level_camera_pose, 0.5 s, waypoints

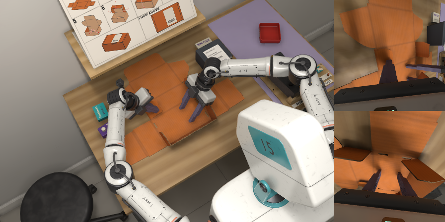R -6 1323 672, -37 90 -23, 53 0 -85, 60. L -137 1317 690, 42 87 26, 74 -50 45, 0. Base. Camera 1341, -6 89 46, 100 7 0
R499831418463590477553500415060 L466829422542587526574450545000 B500500500

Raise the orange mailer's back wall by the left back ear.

R499835418464590478553500415060 L465813424514597520584477550032
